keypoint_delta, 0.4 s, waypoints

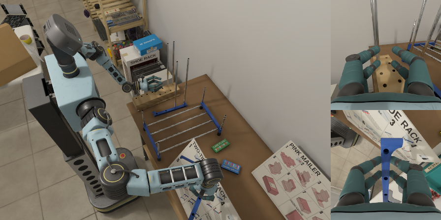R 142 944 283, 0 100 0, 90 0 -44, 11, tips 18 -14 131, 19 14 131, -19 13 131, -19 -14 130. L -45 1145 1067, 99 0 16, 16 0 -99, 24, tips 18 20 131, 19 -20 131, -19 -20 132, -19 20 131. Base. Camera 1273, -1 81 59, 100 1 0

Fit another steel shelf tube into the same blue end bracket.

R500500500510501495491501504t500519491i500469482m500470482r500528483 L498509520501498504497497512t500500500i500500500m500500500r500500500 B500500500
